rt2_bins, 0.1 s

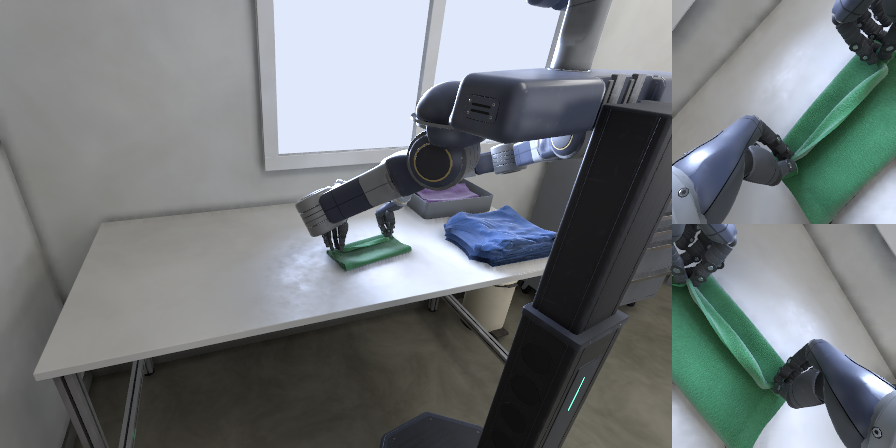R 583 -93 840, -23 -8 -97, 92 31 -24, 0, tips 16 40 124, 22 52 126, 4 50 125, -13 47 122, -28 49 109. L 570 119 842, -24 5 -97, -95 20 24, 0, tips 17 -36 125, 22 -50 126, 7 -49 125, -13 -47 122, -27 -49 109. Base. Camera -367 682 1491, 77 -45 -46, -48 -87 4

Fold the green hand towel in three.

0 128 128 128 128 129 128 255 128 128 128 128 128 128 128 128 128 128 128 128 128 128 128 128 128 128 128 128 128 255 128 128 128 128 128 128 128 128 128 128 128 128 128 128 128 128 128 128
